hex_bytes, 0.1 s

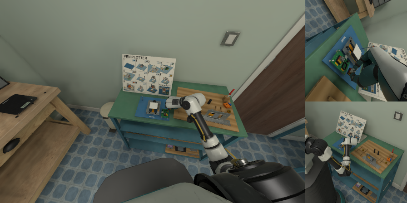R 122 582 440, -1 89 45, -99 -7 11, 2, tips 15 33 124, 16 57 125, 6 44 68, -10 42 60, -22 40 54. Base. Head -15 48. Camera 655, 1 76 65, 100 -1 0

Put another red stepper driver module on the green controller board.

8018047FE800800800FFF80080080080080080080080080080080080080080080085E89C7C4800800
